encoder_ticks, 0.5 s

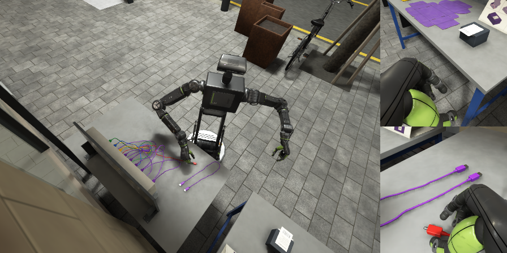R joints 41 55 -68 109 35 -33 83, 480 -130 44, 4 61 -79, 100 -7 -1, 18, tips 15 24 124, 15 70 125, 7 44 74, -10 41 66, -21 39 60. L joints -43 59 48 122 60 -53 64, 397 459 180, 40 -44 -80, -74 -67 0, 18, tips 15 -24 124, 15 -70 125, 7 -43 74, -10 -41 66, -21 -39 59. Torso joints 457. Base. Camera 1045 -154 1310, -57 -3 -82, -17 98 8
2513,2671,1275,3287,2449,1670,2990,18,15,24,124,15,70,125,7,44,74,-10,41,66,-21,39,60,1555,2715,2596,3431,2735,1450,2778,18,15,-24,124,15,-70,125,7,-43,74,-10,-41,66,-21,-39,59,457,0,0,2048

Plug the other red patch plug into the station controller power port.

2483,2635,1273,3228,2418,1706,2983,13,16,27,124,15,66,125,6,44,74,-11,40,66,-21,39,59,1556,2716,2596,3430,2735,1450,2778,18,15,-24,124,15,-70,125,7,-43,74,-10,-41,66,-22,-39,59,457,0,0,2048
